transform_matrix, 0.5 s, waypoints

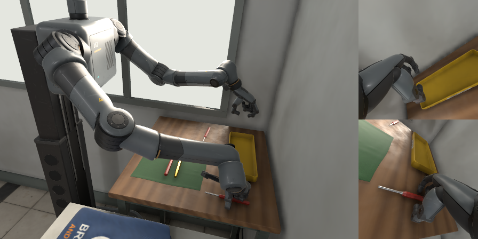R 653 -243 -1, 0 0 -100, 52 86 0, 19, tips 17 22 107, 26 71 109, 6 44 75, -13 40 66. L 707 105 175, 0 1 -100, -100 7 0, 19, tips 17 -22 108, 26 -71 109, 6 -44 75, -13 -40 67. Base. Camera 495 -880 651, -7 88 -47, 99 10 5
right matrix: -0.856 0.516 0.001 0.653 0.516 0.856 -0.001 -0.243 -0.001 0.000 -1.000 -0.001; gripper: 0.019; thumb: 0.017 0.022 0.107; index: 0.026 0.071 0.109; middle: 0.006 0.044 0.075; ring: -0.013 0.040 0.066
left matrix: -0.066 -0.998 -0.003 0.707 -0.998 0.066 0.009 0.105 -0.009 0.003 -1.000 0.175; gripper: 0.019; thumb: 0.017 -0.022 0.108; index: 0.026 -0.071 0.109; middle: 0.006 -0.044 0.075; ring: -0.013 -0.040 0.067
base: 0.000 0.000 0.000

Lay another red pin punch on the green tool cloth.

right matrix: -0.856 0.517 0.000 0.652 0.517 0.856 -0.002 -0.244 -0.001 -0.001 -1.000 0.000; gripper: 0.010; thumb: 0.017 0.027 0.107; index: 0.026 0.062 0.109
left matrix: -0.066 -0.998 -0.003 0.708 -0.998 0.066 0.009 0.105 -0.009 0.004 -1.000 0.174; gripper: 0.020; thumb: 0.017 -0.022 0.107; index: 0.026 -0.070 0.109
